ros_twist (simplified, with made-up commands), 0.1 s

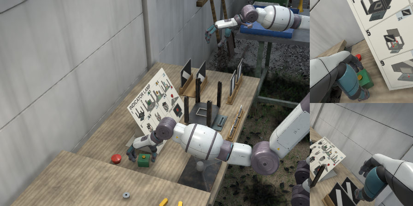R 693 -355 1097, 39 18 -90, 82 38 43, 52, tips 22 22 153, 33 94 155, 9 95 154. L 818 408 797, 4 1 -100, -96 -27 -5, 73, tips 21 -11 153, 34 -104 155, 9 -105 154. Base. Camera 170 1526 2029, 37 -73 -57, -91 -41 -6

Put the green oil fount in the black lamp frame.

right_twist: {linear: {x: 0.000, y: 0.000, z: 0.000}, angular: {x: 0.00, y: 0.00, z: 0.00}}
right_gripper: {position: 0.053}
right_thumb: {thumb_x: 0.000, thumb_y: 0.000, thumb_z: 0.000}
right_index: {index_x: 0.000, index_y: 0.000, index_z: 0.000}
right_middle: {middle_x: 0.000, middle_y: 0.000, middle_z: 0.000}
left_twist: {linear: {x: 0.000, y: 0.000, z: 0.000}, angular: {x: 0.00, y: 0.00, z: 0.00}}
left_gripper: {position: 0.072}
left_thumb: {thumb_x: -0.002, thumb_y: -0.010, thumb_z: -0.001}
left_index: {index_x: 0.004, index_y: 0.022, index_z: 0.008}
left_middle: {middle_x: 0.000, middle_y: 0.017, middle_z: -0.002}
cmd_vel: {linear: {x: 0.000, y: 0.000}, angular: {z: 0.00}}
